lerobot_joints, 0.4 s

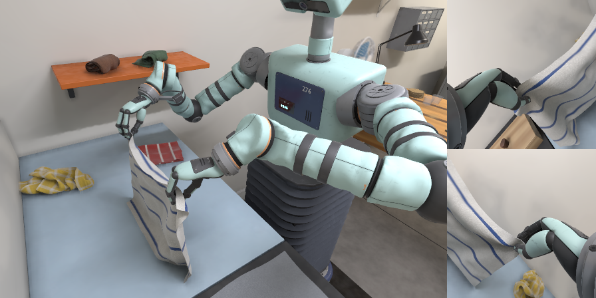R joints 43 33 -7 116 64 -98 53, 566 -176 1039, 33 18 -93, 90 24 37, 0, tips 13 37 102, 19 46 105, 4 45 104. L joints 78 66 -62 116 62 -66 86, 567 126 1040, 29 -17 -94, -91 24 -33, 0, tips 13 -34 104, 18 -45 104, 3 -41 105. Torso joints 235. Base. Camera 731 502 1414, -49 -69 -53, -82 57 3
{"right_j1.pos": 43.4, "right_j2.pos": 33.3, "right_j3.pos": -6.8, "right_j4.pos": 116.4, "right_j5.pos": 64.0, "right_j6.pos": -98.4, "right_j7.pos": 52.7, "right_grip.pos": 0, "right_thumb_x.pos": 12.9, "right_thumb_y.pos": 36.6, "right_thumb_z.pos": 102.3, "right_index_x.pos": 18.6, "right_index_y.pos": 46.4, "right_index_z.pos": 104.6, "right_middle_x.pos": 3.5, "right_middle_y.pos": 45.1, "right_middle_z.pos": 104.1, "left_j1.pos": 78.1, "left_j2.pos": 65.6, "left_j3.pos": -62.3, "left_j4.pos": 116.1, "left_j5.pos": 61.6, "left_j6.pos": -66.2, "left_j7.pos": 85.7, "left_grip.pos": 0, "left_thumb_x.pos": 13.4, "left_thumb_y.pos": -33.6, "left_thumb_z.pos": 103.6, "left_index_x.pos": 17.9, "left_index_y.pos": -44.9, "left_index_z.pos": 104.2, "left_middle_x.pos": 2.9, "left_middle_y.pos": -41.3, "left_middle_z.pos": 104.6, "t1.pos": 234.7, "forward.pos": 0.0, "left.pos": 0.0, "turn_left.pos": 0.0}

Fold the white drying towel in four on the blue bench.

{"right_j1.pos": 38.6, "right_j2.pos": 34.6, "right_j3.pos": -7.5, "right_j4.pos": 122.5, "right_j5.pos": 66.2, "right_j6.pos": -101.9, "right_j7.pos": 56.6, "right_grip.pos": 0, "right_thumb_x.pos": 13.9, "right_thumb_y.pos": 42.3, "right_thumb_z.pos": 100.5, "right_index_x.pos": 17.4, "right_index_y.pos": 40.0, "right_index_z.pos": 102.3, "right_middle_x.pos": 3.6, "right_middle_y.pos": 45.3, "right_middle_z.pos": 103.7, "left_j1.pos": 75.6, "left_j2.pos": 67.1, "left_j3.pos": -63.0, "left_j4.pos": 122.3, "left_j5.pos": 60.9, "left_j6.pos": -69.3, "left_j7.pos": 89.8, "left_grip.pos": 0, "left_thumb_x.pos": 13.9, "left_thumb_y.pos": -43.5, "left_thumb_z.pos": 100.0, "left_index_x.pos": 16.8, "left_index_y.pos": -39.0, "left_index_z.pos": 102.0, "left_middle_x.pos": 3.4, "left_middle_y.pos": -37.8, "left_middle_z.pos": 102.7, "t1.pos": 234.7, "forward.pos": 0.0, "left.pos": 0.1, "turn_left.pos": 0.0}
